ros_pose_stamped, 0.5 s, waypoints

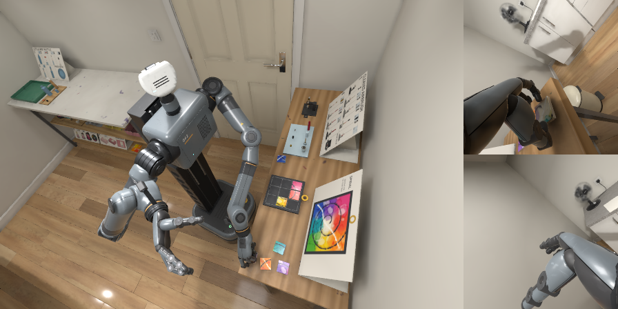R 461 -400 563, 96 28 -3, 28 -96 -7, 96, tips 17 -13 122, 29 106 123, 6 107 125, -18 107 121. L 507 -296 21, 42 5 -91, -29 95 -8, 25, tips 17 -18 108, 27 -75 109, 6 -44 68, -13 -41 61. Base. Camera 709 -417 1120, -42 42 -81, 85 49 -19
right_pose: {position: {x: 0.4610, y: -0.4000, z: 0.5634}, orientation: {x: -0.713, y: -0.077, z: -0.687, w: 0.121}}
right_gripper: {position: 0.0960}
right_thumb: {thumb_x: 0.0168, thumb_y: -0.0127, thumb_z: 0.1219}
right_index: {index_x: 0.0291, index_y: 0.1060, index_z: 0.1235}
right_middle: {middle_x: 0.0056, middle_y: 0.1070, middle_z: 0.1246}
right_ring: {ring_x: -0.0180, ring_y: 0.1068, ring_z: 0.1211}
left_pose: {position: {x: 0.5072, y: -0.2961, z: 0.0205}, orientation: {x: -0.151, y: 0.965, z: -0.010, w: 0.215}}
left_gripper: {position: 0.0249}
left_thumb: {thumb_x: 0.0174, thumb_y: -0.0179, thumb_z: 0.1079}
left_index: {index_x: 0.0265, index_y: -0.0748, index_z: 0.1090}
left_middle: {middle_x: 0.0056, middle_y: -0.0439, middle_z: 0.0682}
left_ring: {ring_x: -0.0133, ring_y: -0.0413, ring_z: 0.0611}
base: {forward: 0.0000, left: 0.0000, turn_left: 0.000}

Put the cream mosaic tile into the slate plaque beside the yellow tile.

right_pose: {position: {x: 0.4608, y: -0.3996, z: 0.5636}, orientation: {x: -0.713, y: -0.077, z: -0.687, w: 0.121}}
left_pose: {position: {x: 0.5093, y: -0.2261, z: 0.0423}, orientation: {x: -0.302, y: 0.929, z: 0.028, w: 0.211}}
left_gripper: {position: 0.0098}
left_thumb: {thumb_x: 0.0176, thumb_y: -0.0255, thumb_z: 0.1059}
left_index: {index_x: 0.0255, index_y: -0.0667, index_z: 0.1061}
left_middle: {middle_x: 0.0056, middle_y: -0.0439, middle_z: 0.0643}
left_ring: {ring_x: -0.0133, ring_y: -0.0425, ring_z: 0.0577}
